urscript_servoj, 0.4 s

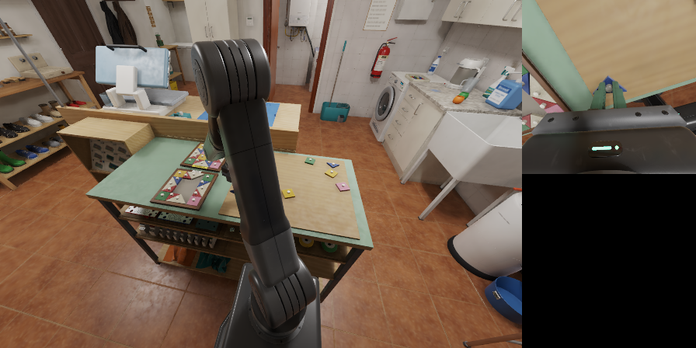R joints -40 33 98 0 48 57, 435 224 83, 0 -1 -100, -30 -95 0, 12. Torso joints 478. Base. Head 11 42. Camera -87 18 666, 73 15 -67, 20 -98 0
servoj([-0.6909, 0.5844, 1.7185, -0.0075, 0.8386, 1.0035])
rq_move(227)
set_torso([0.478])
set_base([0.000, 0.000, 0.0000])
set_head([0.1975, 0.7316])

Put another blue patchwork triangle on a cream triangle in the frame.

servoj([-0.8660, 0.6652, 1.5677, 0.0031, 0.9063, 1.4187])
rq_move(255)
set_base([0.000, 0.000, 0.0001])
